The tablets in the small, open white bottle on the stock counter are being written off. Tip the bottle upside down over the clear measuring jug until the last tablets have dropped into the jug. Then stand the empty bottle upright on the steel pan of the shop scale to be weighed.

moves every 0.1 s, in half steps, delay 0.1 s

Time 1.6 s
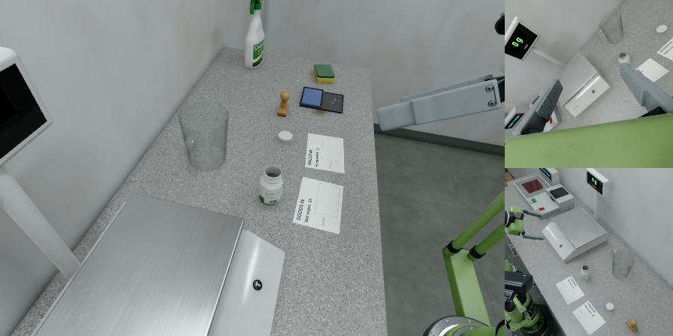C545 R541547321426558535561533573104

hold
R497510508503498501500
R490524520505498502500
R482540533511496504500
R476554542514494507500
R472564549517492508500
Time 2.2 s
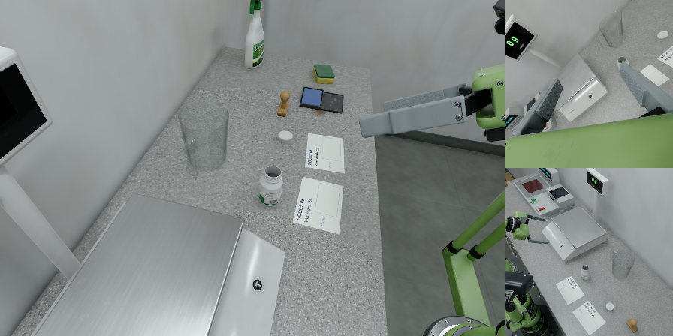C545 R538554326424554537558530576104

R471568551519492507500
R472570553519494507500
R473574555519494507500
R474574552519496507500
R474574552519496507500
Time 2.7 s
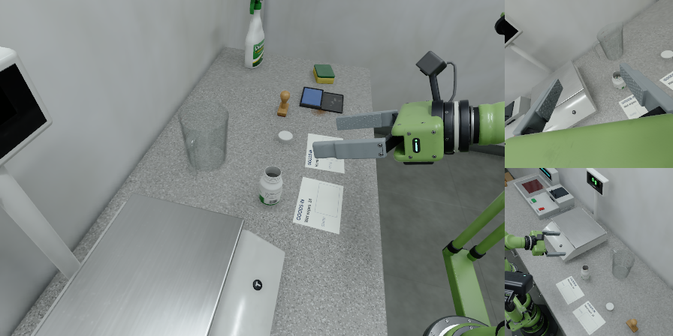C545 R530575342418541540550519584104

R474576552519496507500
R475576551519496507500
R476576549519496507500
R476576547518498505500
R478570543518498505500
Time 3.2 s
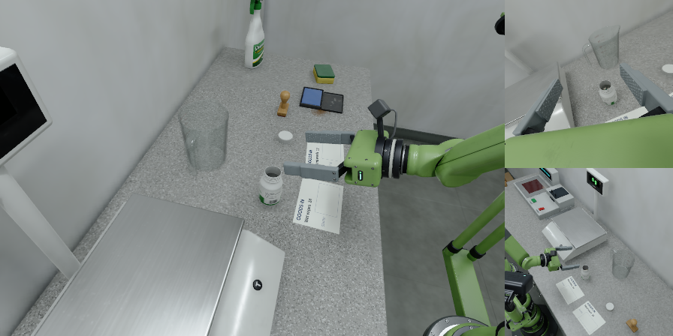C545 R523596356414529542546507588104

R480564538515498504500
R485552529511498504500
R490538520508498503500
R494522511
R497508504502500499500
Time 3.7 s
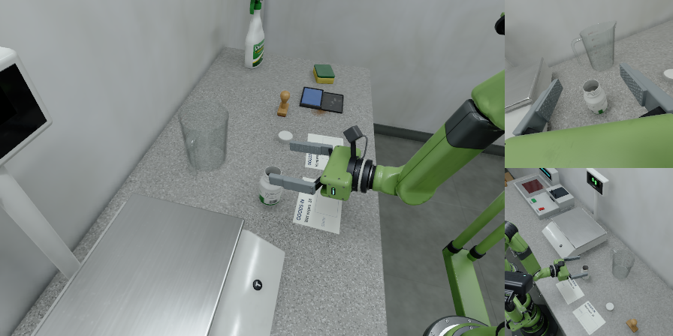C545 R519609363413522544545501589104

hold
hold
R498518501
R496538500
R489556501
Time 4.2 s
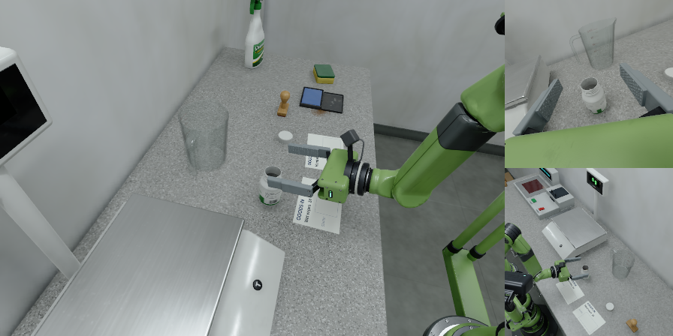C545 R518612363413523544545500589104

R482568504
R473572508
R467564513500500500486
R467546513
R473528513500500500473
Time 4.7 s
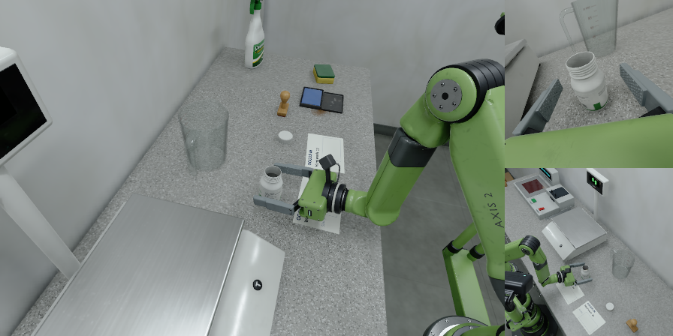C545 R511630366413522544545500589099

R477514508
R486506507
R493502503
hold
hold
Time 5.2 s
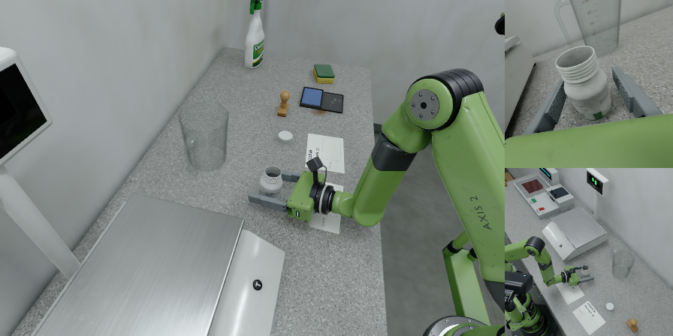C545 R507632367413522544545500589077

R500500500500500500460
R500500500500500500460
R500500500500500500460
hold
R500500500500500500460
R500500500500500500460
R500500500500500500490
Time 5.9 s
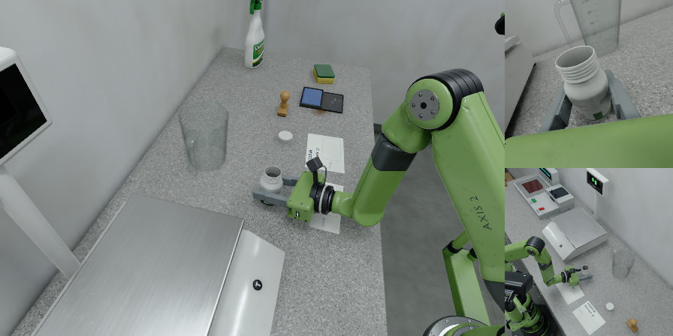C545 R507632367413522544545500589050

R500500500500500500490
R500500500500500500490
hold
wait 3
R501480502
R497458504502500499500
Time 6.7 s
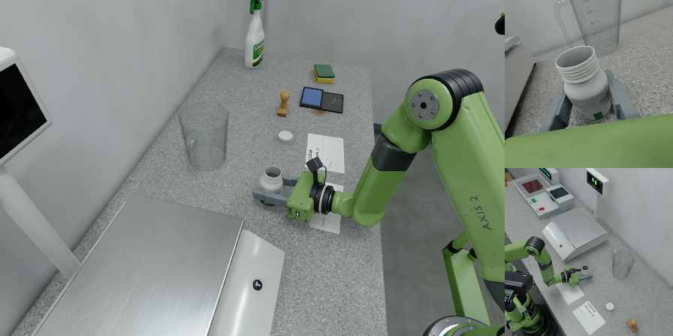C545 R507631367413522543545500590050

R493438510504498498500
R486422518506498499500
R478412528513496500500
R470412536518494500500
R464414546522494499500
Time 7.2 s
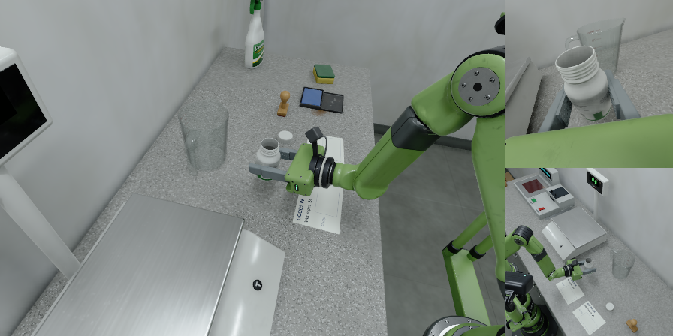C545 R503612372412520543542493590050

R459422550523494498500
R454430557526492499500
R451436561530492499500
R450444563533494500500
R448452564535494499500
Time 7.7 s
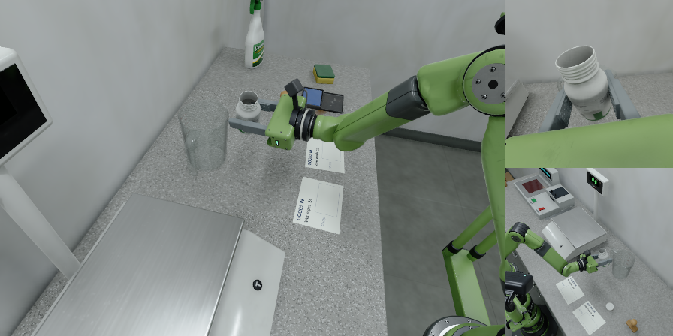C545 R491592388409511540536469588050

R449462566534494497500
R450468563534494497500
R452476562535496499500
R453482560535498499500
R456490556532498498500
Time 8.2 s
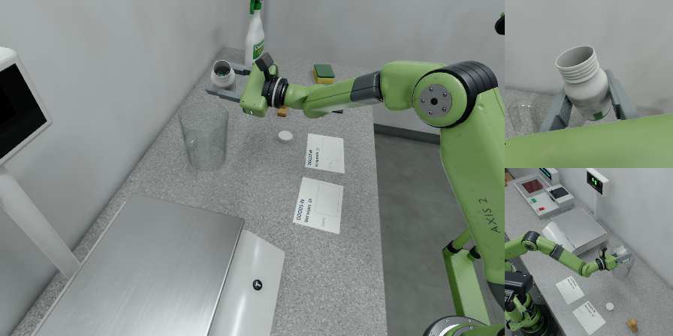C545 R476582407407499537530439573050

R461494549528498498500
R470500539524498500500
R477502526518500500500
R489502514509500500500
hold
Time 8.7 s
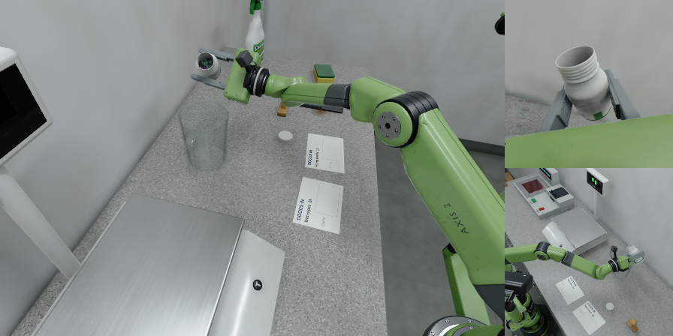C545 R468582416406493535528426561050

hold
R500502500
hold
hold
R501502502511500495500
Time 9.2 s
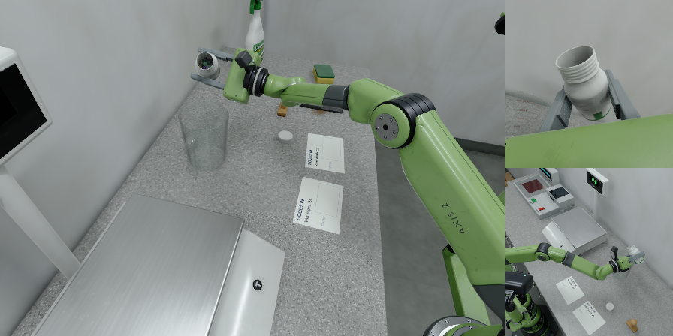C545 R468582416406493535528426561050

R502506504523502492500
R503508505528502489500
R502508504532502487500
R504508503534502488500
R504508503534504488500
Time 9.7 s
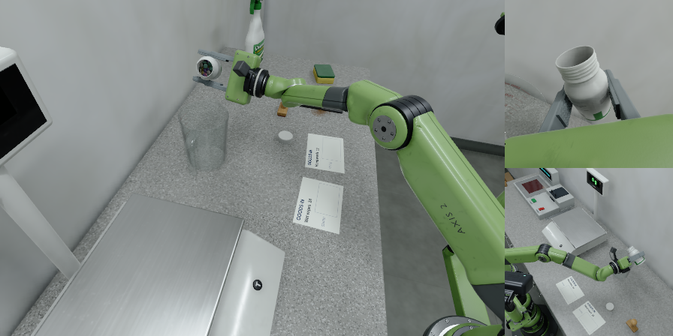C545 R469584417406493534522411541050

R502506504533504487500
R501504502533502487500
R502504499535502486500
R501504497536502487500
R499502498534502488500
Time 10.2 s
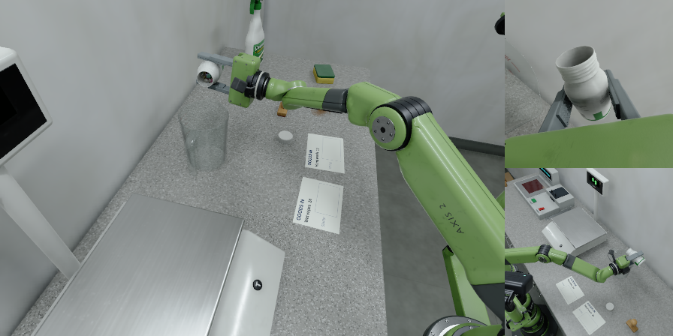C545 R469585417406493535509401505050

R499502498533502487500
R500500496533504487500
R499500494534504488500
R499500494534502488500
R499500494534502488500
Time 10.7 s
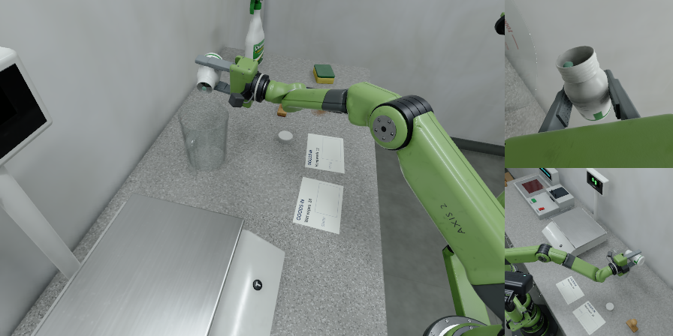C545 R469586416407493535498403476050

R498498492533502487500
R496498491533502487500
R498498490533502487500
R499498487534502488500
R498496486534502488500
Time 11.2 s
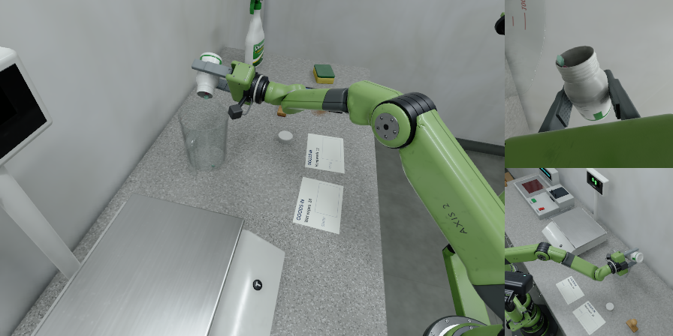C545 R469586414406493535485419443050

R498494486534504488500
R499492485535504486500
R497492484535502486500
R496490482533502487500
R496492482534502488500
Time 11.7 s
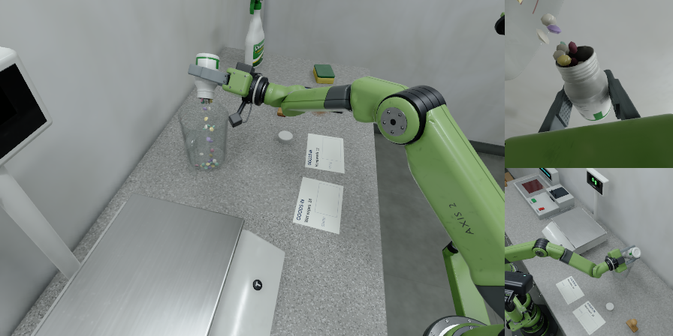C545 R468584410407493535475442423050

R496490482534502488500
R496490482533502487500
R496490482533502487500
R495490480534502488500
R495492480534502488500
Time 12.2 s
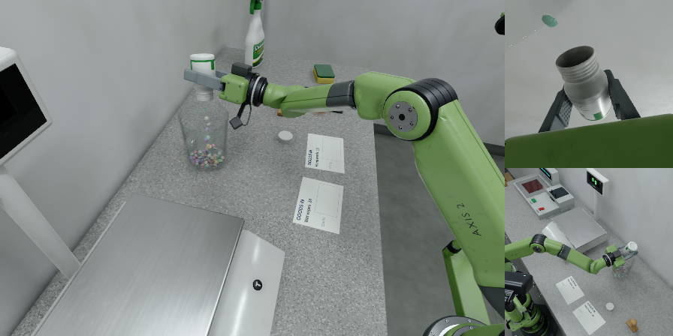C545 R467581404406493535468476408050

R495492480534502488500
R497494484528502489500
R498498490518502492500
R500498496509502496500
hold
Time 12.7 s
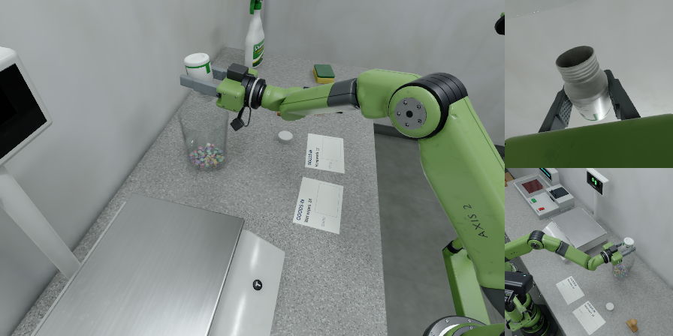C545 R466580401406493535465500406050

hold
hold
R500500500476498509500
R500500500448496520500
R500500500430494526500
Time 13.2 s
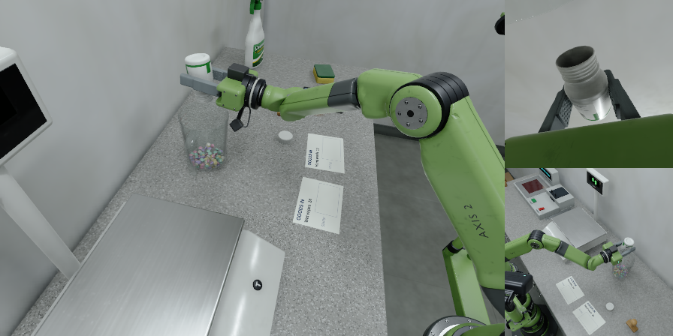C545 R466580400407493535466486407050

R500500500421494530500
R500500500418494532500
R499500498415494531500
R500500500415492531500
R500498500415492531500
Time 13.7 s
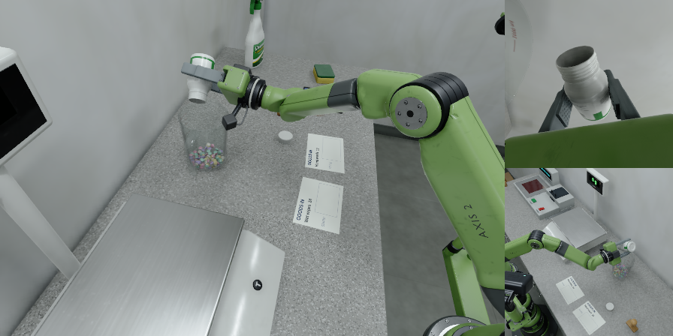C545 R466580400407493535485418444050

R500500500415494531500
R500498500415494531500
R500500500416494533500
R501500502418494532500
R500500500429494527500
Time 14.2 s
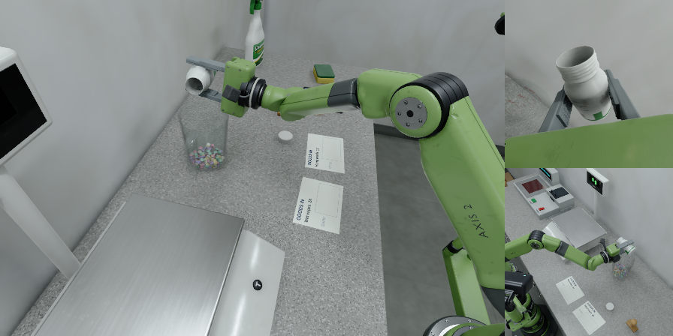C545 R466580400406493535515403521050

R500500496445496519500
R496500469461494512500
R491502438473492504500
R486504414474490501500
R486504400471488500500
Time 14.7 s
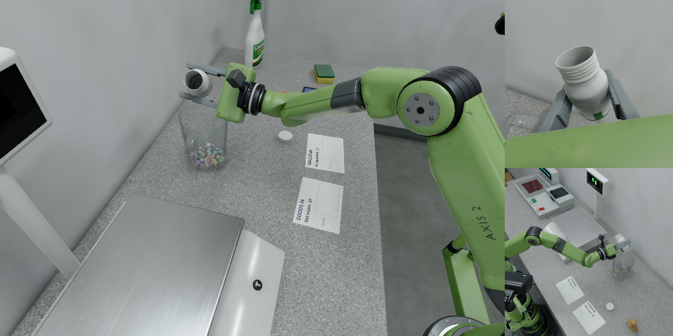C545 R465580389405496531523425562050

R486504394471488498500
R486506394471488498500
R486508394471488498500
R486510394472490498500
R487510396471490496500
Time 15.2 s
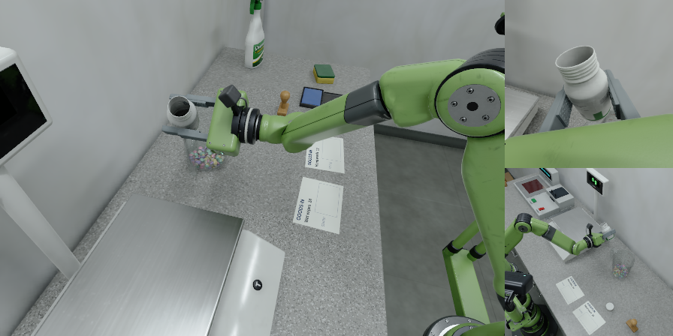C545 R461582359402505521515446583050

R487512396470490497500
R487514396471490496500
R487514396471492496500
R487514396471492494500
R487518398472492493500
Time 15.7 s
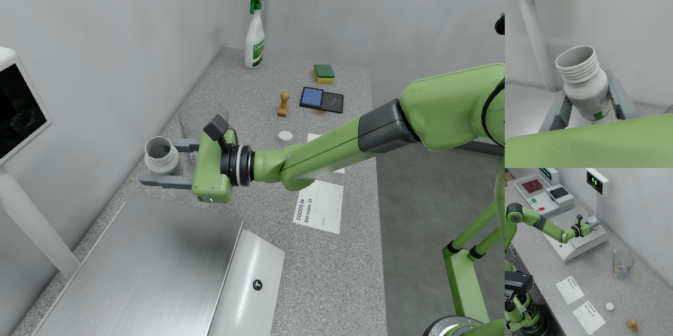C545 R458586333402513512507468595050

R487522398472492493500
R489526397472494493500
R490538403473494495500
R490548412475494494500
R493554437484496494500
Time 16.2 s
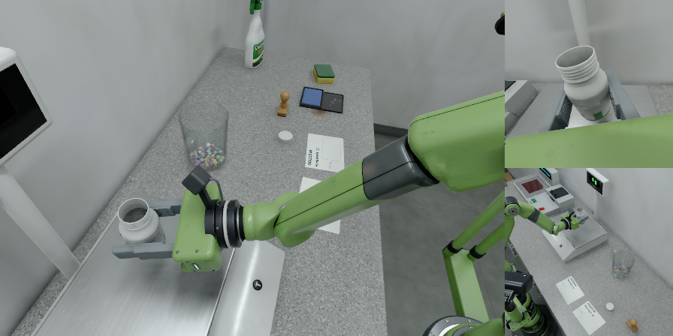C545 R454595304402521501500496600050

R495552465492498497500
R499544487
R500530496
R500518500
R500510500
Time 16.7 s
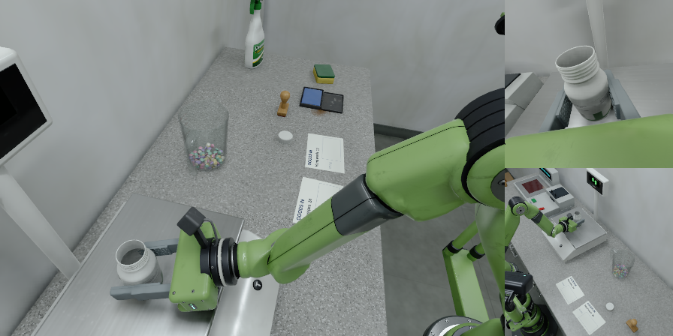C545 R454605299403522499499499600050

hold
R500500500497500499500
hold
R500500500500500500500
hold
